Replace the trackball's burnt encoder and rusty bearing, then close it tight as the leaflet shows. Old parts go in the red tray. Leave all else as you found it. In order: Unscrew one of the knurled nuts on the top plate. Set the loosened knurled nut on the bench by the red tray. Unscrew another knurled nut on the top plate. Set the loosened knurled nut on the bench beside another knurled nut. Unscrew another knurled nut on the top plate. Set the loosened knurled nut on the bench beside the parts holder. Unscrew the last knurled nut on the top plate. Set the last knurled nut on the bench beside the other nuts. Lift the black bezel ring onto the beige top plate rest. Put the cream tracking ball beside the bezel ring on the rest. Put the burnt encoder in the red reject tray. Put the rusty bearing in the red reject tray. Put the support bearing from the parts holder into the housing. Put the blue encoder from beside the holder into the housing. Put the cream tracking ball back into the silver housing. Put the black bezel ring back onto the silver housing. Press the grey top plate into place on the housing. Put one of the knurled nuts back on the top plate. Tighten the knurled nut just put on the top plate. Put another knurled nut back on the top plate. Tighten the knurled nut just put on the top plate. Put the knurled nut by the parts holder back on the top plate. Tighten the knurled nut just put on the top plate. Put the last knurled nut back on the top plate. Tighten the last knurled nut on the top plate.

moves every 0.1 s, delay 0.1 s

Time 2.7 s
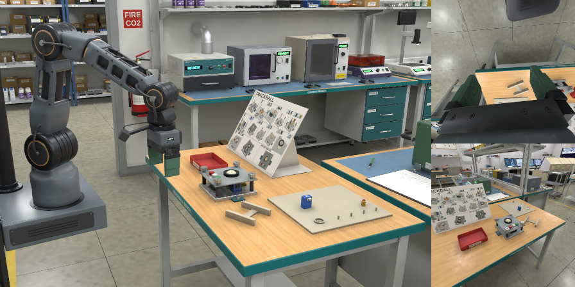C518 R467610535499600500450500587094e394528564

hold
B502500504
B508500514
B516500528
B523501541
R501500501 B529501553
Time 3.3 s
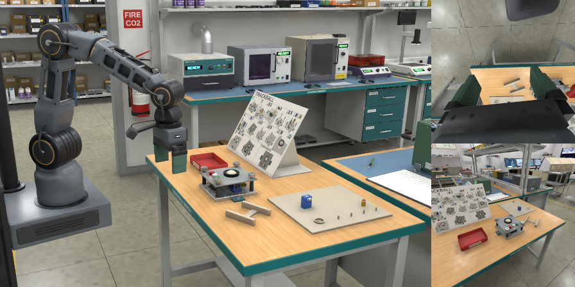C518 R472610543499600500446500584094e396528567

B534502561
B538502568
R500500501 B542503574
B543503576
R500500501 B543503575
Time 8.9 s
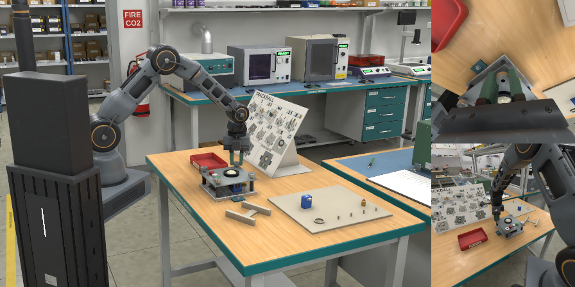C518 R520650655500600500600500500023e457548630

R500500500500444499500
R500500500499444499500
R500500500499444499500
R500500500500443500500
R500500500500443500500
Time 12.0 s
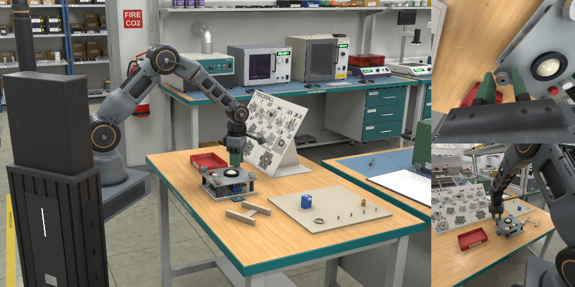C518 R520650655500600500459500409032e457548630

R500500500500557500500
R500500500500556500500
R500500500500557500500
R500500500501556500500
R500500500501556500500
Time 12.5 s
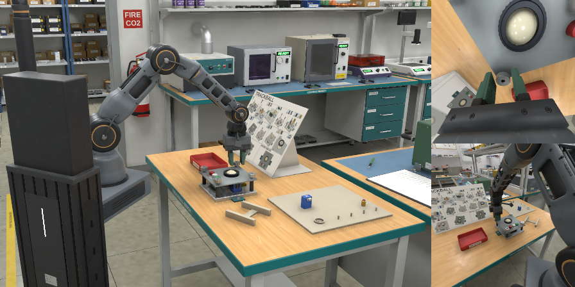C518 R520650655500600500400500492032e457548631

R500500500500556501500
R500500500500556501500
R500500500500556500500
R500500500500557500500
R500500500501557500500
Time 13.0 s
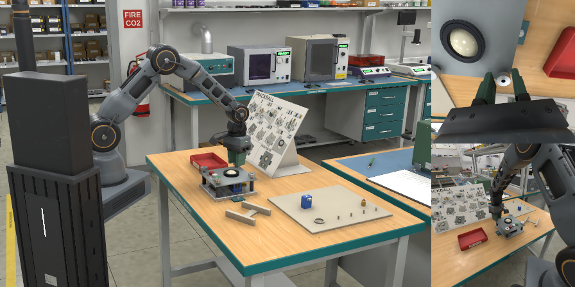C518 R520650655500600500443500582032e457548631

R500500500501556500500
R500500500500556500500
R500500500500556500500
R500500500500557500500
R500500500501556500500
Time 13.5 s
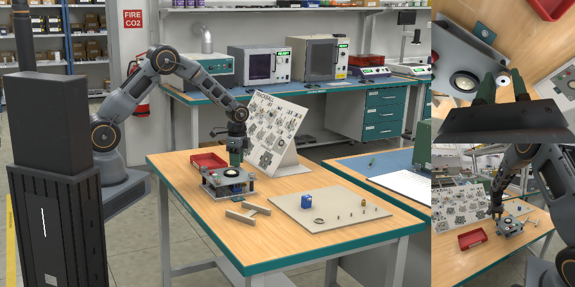C518 R520650655500600500544500590032e457548631

R500500500501556500500
R500500500500556500500
R500500500500557500500
R500500500501556500500
R500500500501556500500
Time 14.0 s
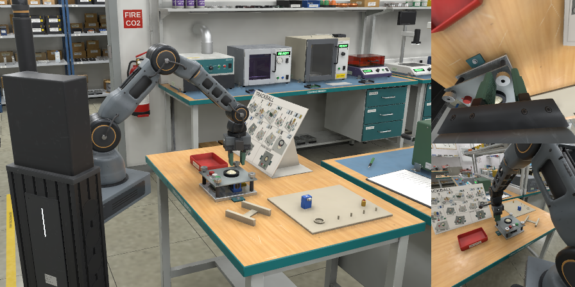C518 R520650655500600500600500506032e457548631

R500500500500556501500
R500500500500552501483
R500500500500533500500
hold
hold
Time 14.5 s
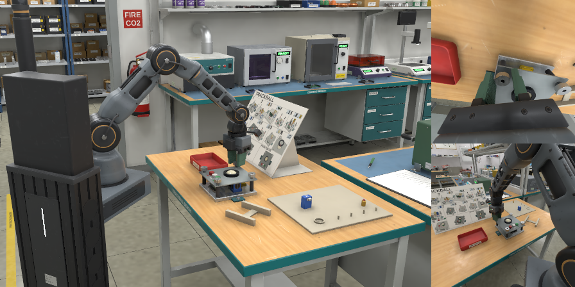C518 R520650655500600500572500431032e457548630

R500500500500500500500
hold
R501500500500496500500
R500500500500476500500
R500500500500456500500
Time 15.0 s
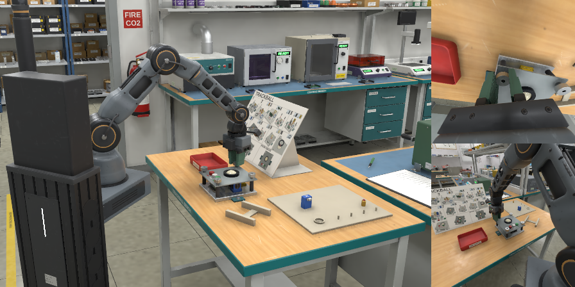C518 R520650655500600500577500436023e457548630

R500500500500446500500
R500500500500444500500
R500500500500443499500
R500500500500443499500
R500500500500444499500
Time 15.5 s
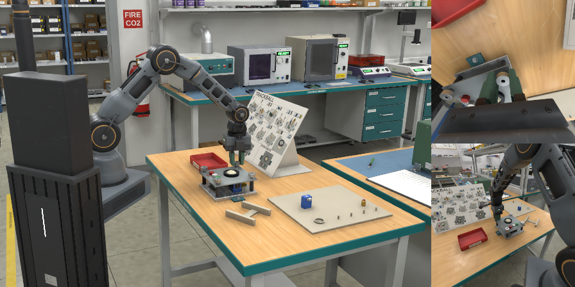C518 R520650655500600500598500521023e457548630

R500500500500444499500
R500500500500444499500
R500500500499444500500
R500500500499444500500
R500500500500444500500
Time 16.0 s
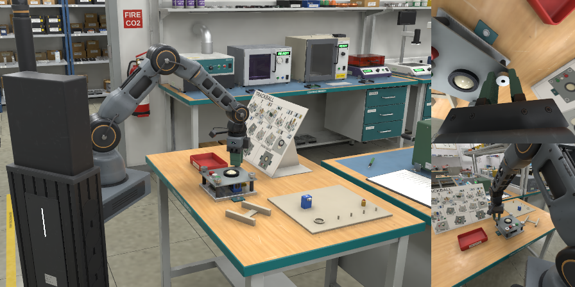C518 R520650655500600500520500598023e457548630

R500500500500444500500
R500500500500444499500
R500500500500443499500
R500500500499443499500
R500500500499443500500
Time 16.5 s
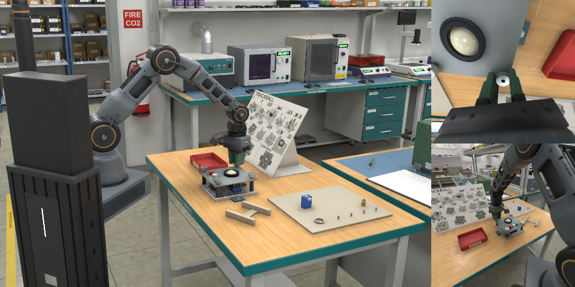C518 R520650655500600500424500565023e457548630

R500500500499444500500
R500500500500444499500
R500500500500444499500
R501500500499443499500
R501500500499443499500
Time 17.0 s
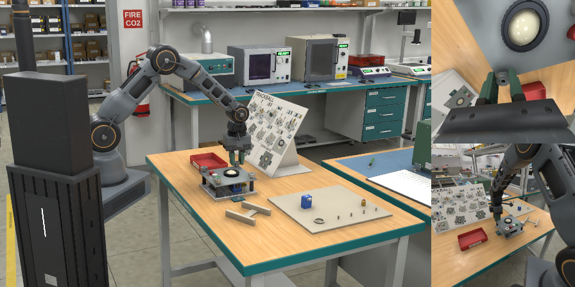C518 R520650655500600500406500466023e457548630

R501500500500444499500
R501500500500444500500
R501500500500444499500
R501500500500448499510
R501500500500467500509
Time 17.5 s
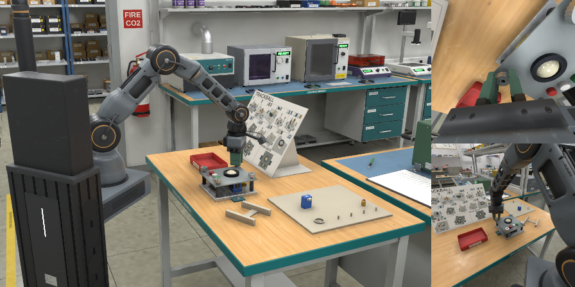C518 R520650655500600500483500401023e457548630

R501500500500489500500
hold
hold
hold
hold
hold
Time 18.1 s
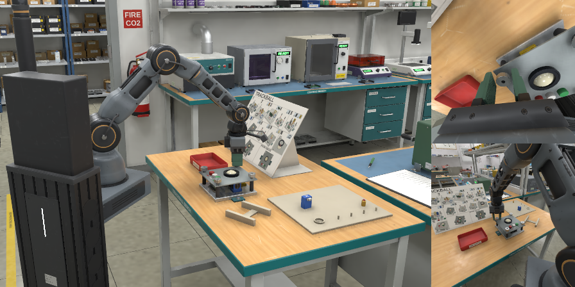C518 R520650655500600500502500400032e457548630

R499500500500523500500
R499500500500547500500
R500500500500555500500
R500500500500556500500
R500500500500557500500
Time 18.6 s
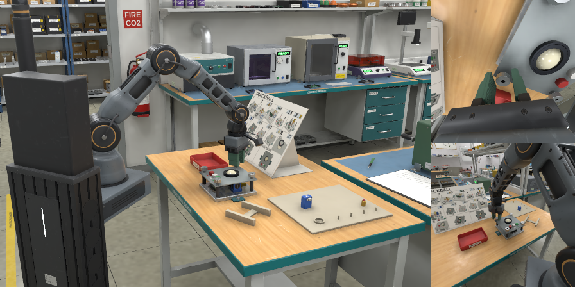C518 R520650655500600500441500419032e457548630

R500500500500557500500
R500500500501556500500
R500500500501556500500
R500500500500556500500
R500500500500556501500
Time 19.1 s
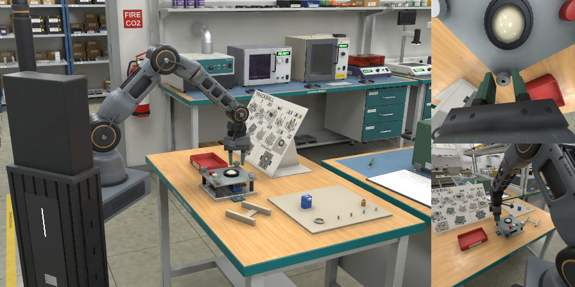C518 R520650655500600500401500512032e457548630

R500500500500556501500
R500500500500556500500
R500500500500557500500
R500500500501557500500
R500500500501556500500
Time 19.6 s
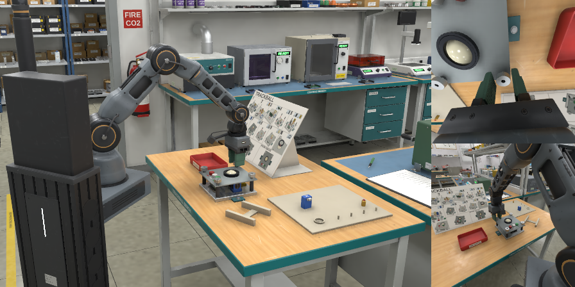C518 R520650655500600500463500593032e457548631

R500500500500556500500
R500500500500556500500
R500500500500556500500
R500500500500556500500
R500500500501556500500
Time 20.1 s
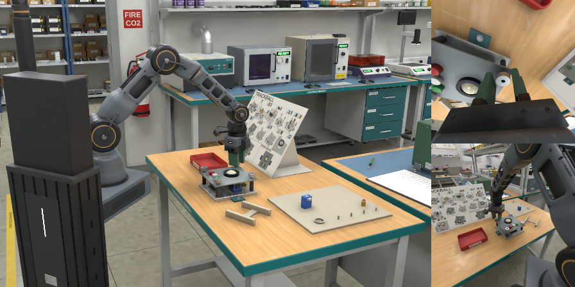C518 R520650655500600500562500578032e457548631

R500500500501556500500
R500499500500556500500
R500500500500557500500
R500500500501556500500
R500500500501556500500
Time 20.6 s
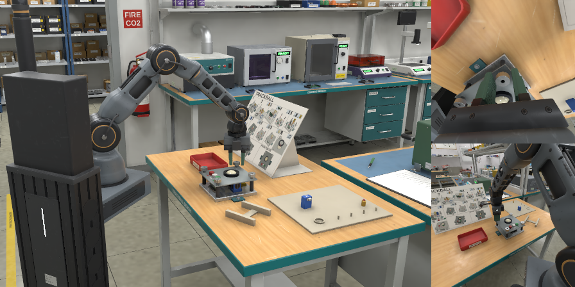C518 R520650655500600500600500494032e457548630

R500500500500553500483
R500500500500532500500
R500500500500511500500
hold
hold
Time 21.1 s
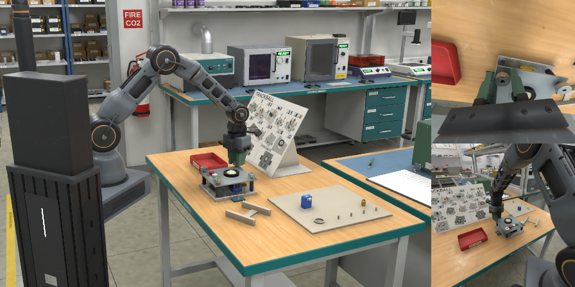C518 R520650655500600500572500430025e457548630

hold
R500500500500496500500
R500500500500476500500
R500500500500454500500
R500500500500443500500
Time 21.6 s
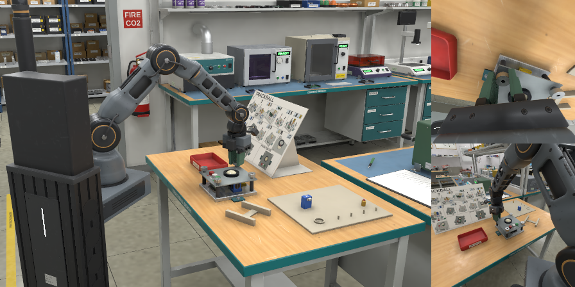C518 R520650655500600500581500442023e457548630

R500500500500442500500
R500500500499442500500
R500500500499442500500
R500500500500441500500
R500500500500441500500
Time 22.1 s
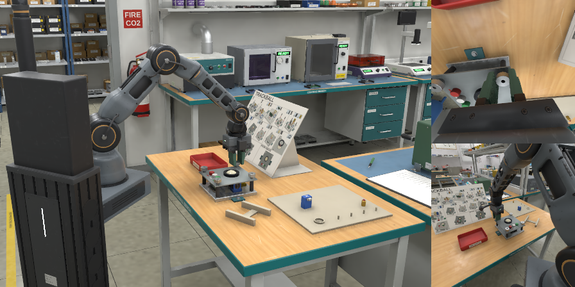C518 R520650655500600500584500554023e457548630

R500500500500442499500
R500500500500442499500
R500500500500442500500
R500500500500442500500
R500500500499442499500
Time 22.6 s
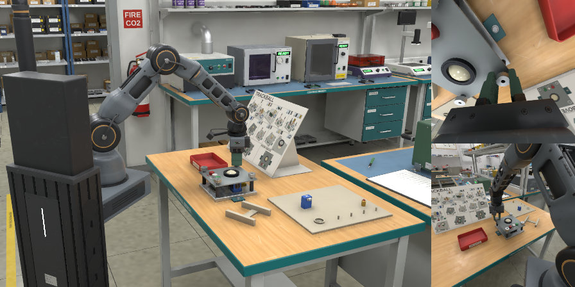C518 R520650655500600500491500600023e457548630

R500500500499442499500
R500500500499442500500
R500500500499442500500
R500500500499441500500
R500500500500446500510
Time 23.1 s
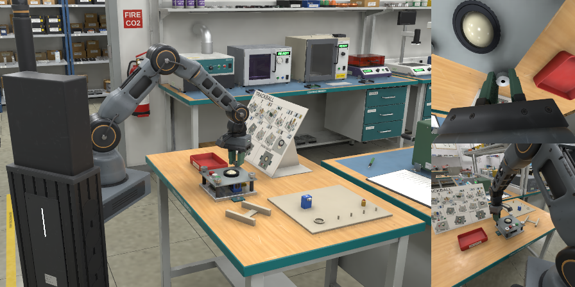C518 R520650655500600500412500548023e457548630

R500500500500466499509
hold
hold
R500500500500500500500
hold
hold
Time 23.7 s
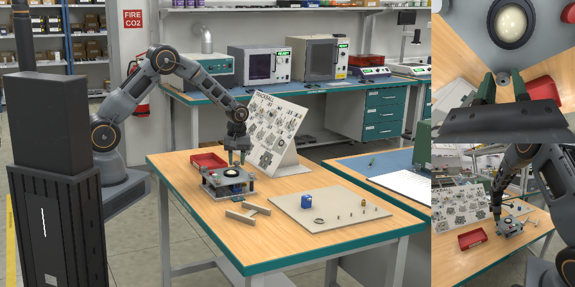C518 R520650655500600500400500498032e457548630

hold
R500500500500524500500
R500500500500549500500
R500500500500557500500
R500500500500558500500
R500500500501558501500
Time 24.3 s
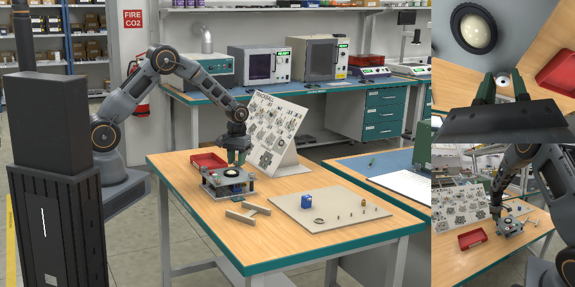C518 R520650655500600500421501561032e457548631

R500500500501558501500
R500500500500557500500
R500500500500558500500
R500500500500558500500
R500500500500558500500
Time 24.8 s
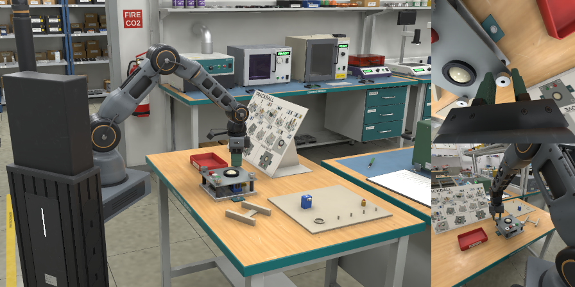C518 R520650655500600500518500598032e457548631

R500500500501559500500
R500500500501559500500
R500500500500558500500
R500500500500558500500
R500500500501557500500
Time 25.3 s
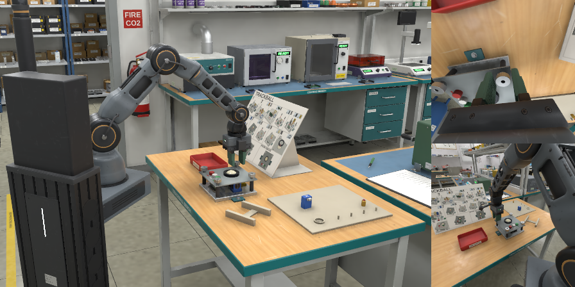C518 R520650655500600500596500529032e457548631

R500500500501558500500
R500500500500558500500
R500500500500554500483
R500499500500534500500
hold
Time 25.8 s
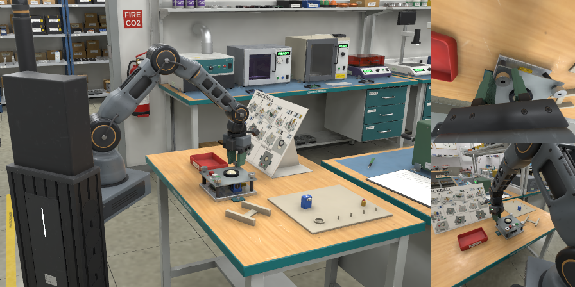C518 R520650655500600500575500434032e457548630

R500500501
hold
hold
R500500500500496500500
R500500500500477500500
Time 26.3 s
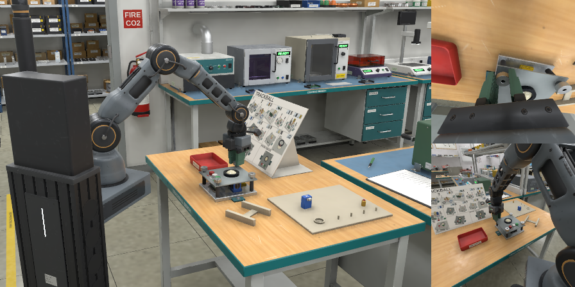C518 R520650655500600500573500431023e457548631

R500500500500456500500
R500500500500446500500
R500500500500444500500
R500500500500443500500
R500501500499443500500
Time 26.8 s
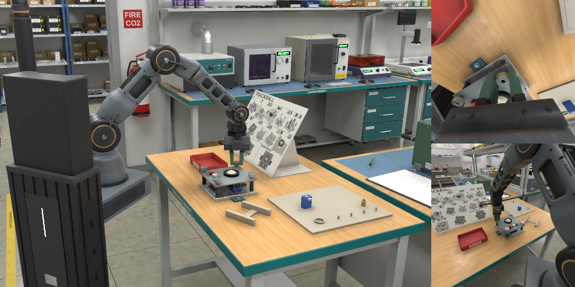C518 R520650655500600500600500510023e457548630

R500501500499443500500
R500501500500444500500
R500501500500444500500
R500501500499444500500
R500501500500443499500
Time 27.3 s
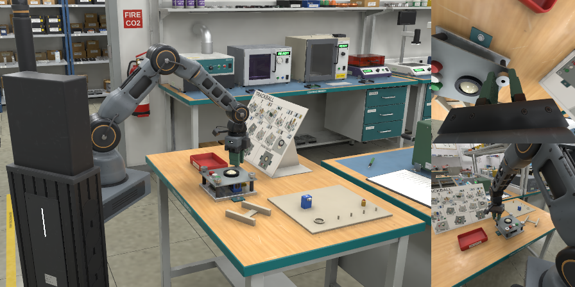C518 R520650655500600500540500592023e457548630

R500501500500444499500
R500501500499444500500
R500501500499444500500
R500501500499443499500
R500501500499443499500
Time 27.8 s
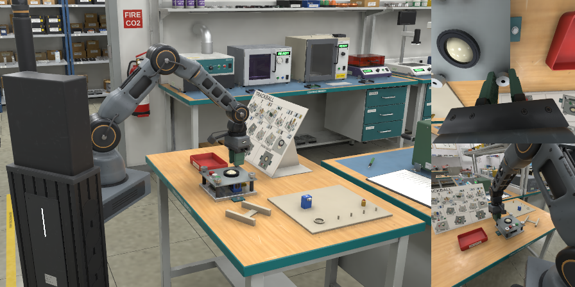C518 R520649655500600500440500580023e457548630

R500501500499443500500
R500501500499444500500
R500501500500444499500
R500501500500444499500
R500501500499443499500
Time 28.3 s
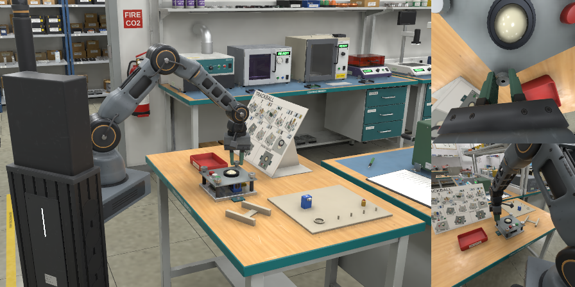C518 R520649655500600500400500498023e457548630

R500501500499444499500
R500501500500444500500
R500501500500444500500
R500501500500444499500
R500501500500448499510
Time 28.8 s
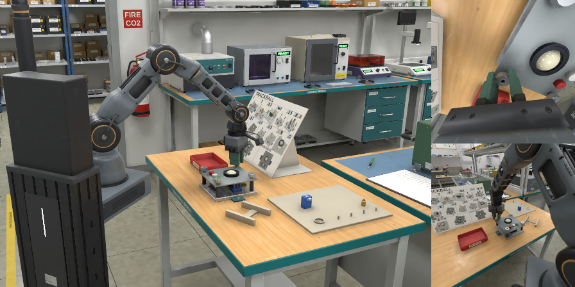C518 R520649655500600500463500407023e457548630

R500501500500467500509
R500501500500488500500
hold
hold
hold
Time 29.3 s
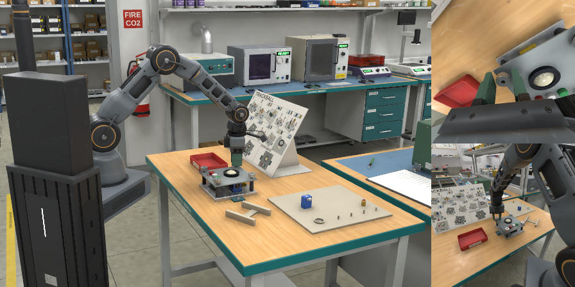C518 R520650655500600500502500400032e457548630

hold
hold
R500500500500524500500
R500500500500547500500
R500500500500555500500
R500500500500556500500
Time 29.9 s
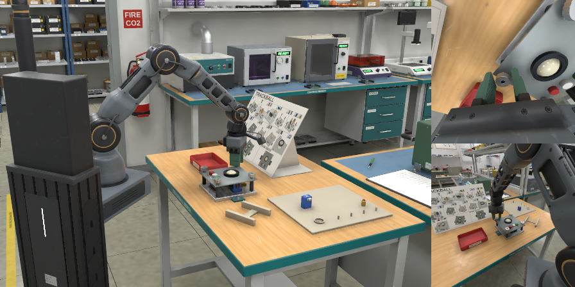C518 R520650655500600500468500405032e457548630

R500500500500557500500
R500500501500556500500
R500500501501557500500
R500500500501557500500
R500500499500556501500
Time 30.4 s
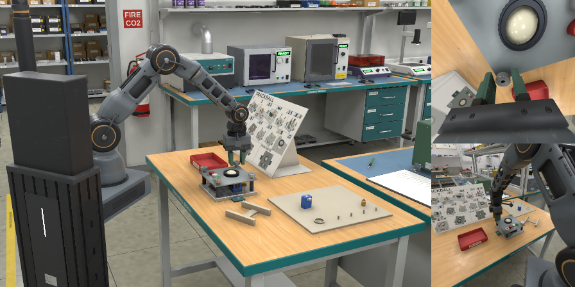C518 R520650655500600500400500492032e457548631

R500500500500556501500
R500500500500556500500
R500500500500556500500
R500500500501557500500
R500500500501557500500
